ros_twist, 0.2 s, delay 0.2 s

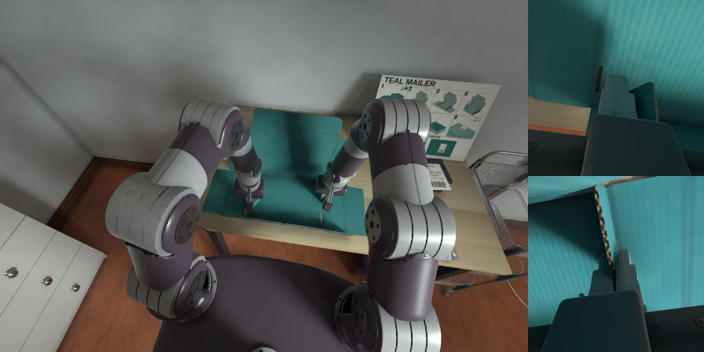R 460 -140 773, 18 0 -98, 2 -100 0, 7. L 386 122 775, -1 1 -100, 2 -100 -1, 0. Base. Camera 10 11 1531, 54 9 -83, 17 -99 0

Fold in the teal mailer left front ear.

right_twist: {linear: {x: -0.001, y: -0.002, z: 0.000}, angular: {x: 0.00, y: 0.00, z: 0.00}}
right_gripper: {position: 0.000}
left_twist: {linear: {x: -0.079, y: -0.055, z: 0.000}, angular: {x: 0.00, y: 0.00, z: 0.00}}
left_gripper: {position: 0.000}
cmd_vel: {linear: {x: 0.000, y: 0.000}, angular: {z: 0.00}}
